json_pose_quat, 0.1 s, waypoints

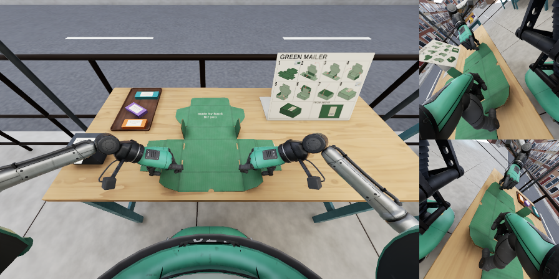R 332 -161 49, 2 5 -100, 9 99 6, 30, tips 16 15 107, 16 78 107, 7 43 74, -10 40 66, -22 39 59. L 333 149 49, 2 -7 -100, -9 99 -7, 30, tips 16 -16 107, 16 -78 108, 6 -43 74, -10 -40 66, -21 -39 59. Base. Head 0 49. Camera 111 0 552, 60 0 -80, 0 -100 0
{"right": {"position": [0.332, -0.161, 0.049], "rotation": [0.007, 0.044, 0.999, 0.028], "gripper": 0.030, "thumb": [0.016, 0.015, 0.107], "index": [0.016, 0.078, 0.107], "middle": [0.007, 0.043, 0.074], "ring": [-0.010, 0.040, 0.066], "little": [-0.022, 0.039, 0.059]}, "left": {"position": [0.333, 0.149, 0.049], "rotation": [0.007, -0.045, 0.998, -0.034], "gripper": 0.030, "thumb": [0.016, -0.016, 0.107], "index": [0.016, -0.078, 0.108], "middle": [0.006, -0.043, 0.074], "ring": [-0.010, -0.040, 0.066], "little": [-0.021, -0.039, 0.059]}, "base": [0.000, 0.000, 0.000], "head": [-0.002, 0.849]}

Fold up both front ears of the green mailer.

{"right": {"position": [0.332, -0.153, 0.053], "rotation": [0.004, 0.043, 0.999, 0.032], "gripper": 0.026, "thumb": [0.016, 0.019, 0.105], "index": [0.016, 0.078, 0.108], "middle": [0.007, 0.044, 0.075], "ring": [-0.010, 0.040, 0.065], "little": [-0.021, 0.039, 0.059]}, "left": {"position": [0.333, 0.141, 0.053], "rotation": [0.005, -0.044, 0.998, -0.038], "gripper": 0.026, "thumb": [0.016, -0.020, 0.105], "index": [0.015, -0.077, 0.107], "ring": [-0.010, -0.040, 0.065]}, "head": [-0.018, 0.849]}
